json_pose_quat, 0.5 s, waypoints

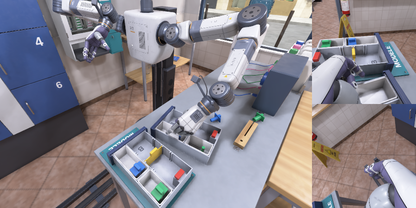R 433 44 1171, 39 73 -56, 67 -64 -36, 96, tips 15 -12 123, 21 106 124, 4 106 125, -13 107 122, -28 104 102. L 404 476 966, 6 -58 -81, -99 -11 1, 40, tips 16 -9 124, 15 -84 125, 6 -43 74, -10 -41 64, -22 -40 59. Base. Camera 767 709 1424, -58 -52 -62, -67 75 -1
{"right": {"position": [0.433, 0.044, 1.171], "rotation": [0.324, -0.841, -0.270, -0.338], "gripper": 0.096, "thumb": [0.015, -0.012, 0.123], "index": [0.021, 0.106, 0.124], "middle": [0.004, 0.106, 0.125], "ring": [-0.013, 0.107, 0.122], "little": [-0.028, 0.104, 0.102]}, "left": {"position": [0.404, 0.476, 0.966], "rotation": [0.207, 0.710, -0.634, 0.227], "gripper": 0.040, "thumb": [0.016, -0.009, 0.124], "index": [0.015, -0.084, 0.125], "middle": [0.006, -0.043, 0.074], "ring": [-0.010, -0.041, 0.064], "little": [-0.022, -0.040, 0.059]}, "base": [0.000, 0.000, 0.000]}

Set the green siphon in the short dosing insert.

{"left": {"position": [0.402, 0.478, 0.973], "rotation": [0.210, 0.704, -0.640, 0.225], "gripper": 0.026, "thumb": [0.016, -0.020, 0.124], "index": [0.015, -0.072, 0.125], "ring": [-0.010, -0.040, 0.066], "little": [-0.021, -0.039, 0.060]}}
